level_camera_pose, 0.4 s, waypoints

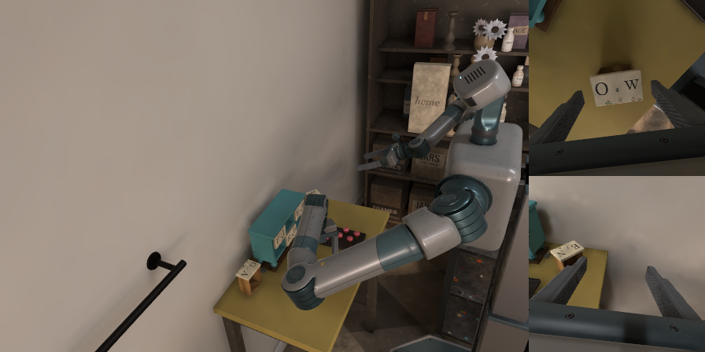R 350 971 1573, -79 44 43, 48 0 88, 98. L 86 1073 1077, 0 100 0, 96 0 29, 112. Base. Camera 1199, -6 53 84, 99 11 0
R587743643421544543548500588098 L521768519500600500596500529112 B500500500

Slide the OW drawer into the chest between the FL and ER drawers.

L522774519500600500596500529112
